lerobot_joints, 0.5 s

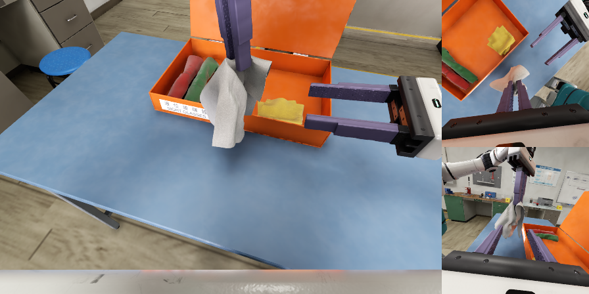R joints 86 90 -100 124 -7 36 -98, 401 -160 216, 31 94 -15, 95 -32 0, 70. L joints 114 10 -86 75 -62 95 16, 444 -29 274, -5 -17 -98, -79 -59 15, 11. Torso joints 303. Base. Head 0 55. Camera 142 0 461, 57 0 -82, 0 -100 0
{"right_j1.pos": 85.6, "right_j2.pos": 90.3, "right_j3.pos": -100.4, "right_j4.pos": 123.9, "right_j5.pos": -6.7, "right_j6.pos": 36.4, "right_j7.pos": -98.5, "right_grip.pos": 55, "left_j1.pos": 113.7, "left_j2.pos": 10.4, "left_j3.pos": -86.2, "left_j4.pos": 75.1, "left_j5.pos": -62.4, "left_j6.pos": 95.2, "left_j7.pos": 16.0, "left_grip.pos": 9, "t1.pos": 302.9, "forward.pos": 0.0, "left.pos": 0.0, "turn_left.pos": 0.0, "pan.pos": 0.0, "tilt.pos": 55.0}

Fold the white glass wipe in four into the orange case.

{"right_j1.pos": 83.5, "right_j2.pos": 82.7, "right_j3.pos": -106.4, "right_j4.pos": 121.9, "right_j5.pos": 4.1, "right_j6.pos": 27.8, "right_j7.pos": -113.8, "right_grip.pos": 29, "left_j1.pos": 113.6, "left_j2.pos": 10.5, "left_j3.pos": -86.3, "left_j4.pos": 75.3, "left_j5.pos": -62.5, "left_j6.pos": 95.1, "left_j7.pos": 16.1, "left_grip.pos": 4, "t1.pos": 304.5, "forward.pos": 0.0, "left.pos": -0.1, "turn_left.pos": 0.0, "pan.pos": 0.0, "tilt.pos": 54.9}
